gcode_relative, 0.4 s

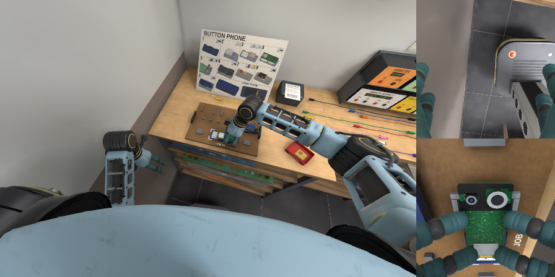R 466 -47 871, 3 22 -98, -99 16 1, 29, tips 19 -22 109, 19 23 109, -19 16 106, -19 -15 106. L 289 293 853, 0 0 -100, 0 -100 0, 112, tips 19 66 131, 19 -66 131, -19 -66 131, -19 66 131. Base. Camera 119 8 1439, 50 6 -86, 12 -99 0

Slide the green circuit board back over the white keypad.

T1 G91 G1 X2.5 Y16.9 Z0.1 A0.2 B-0.2 C0.0 S14.1
